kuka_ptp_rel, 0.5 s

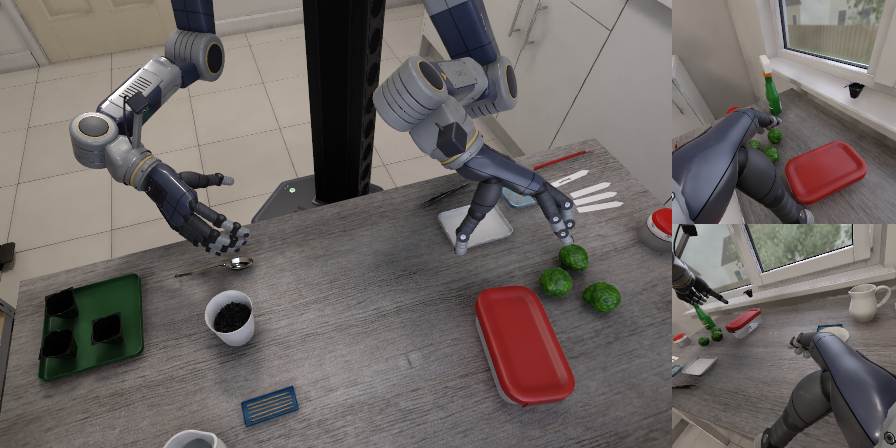R joints -14 25 4 67 66 -83 -22, 441 82 113, -56 62 -56, 69 72 11, 96, tips 15 -20 119, 21 114 120, 4 114 121, -12 115 117, -28 112 96. L joints -95 -33 99 113 -23 -111 113, 370 493 188, 37 37 -85, 48 -86 -16, 96, tips 15 20 119, 21 -113 121, 4 -115 121, -13 -115 117, -28 -112 97. Torso joints 584. Camera 756 433 649, -53 -28 -80, -46 89 -1

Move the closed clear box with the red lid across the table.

END
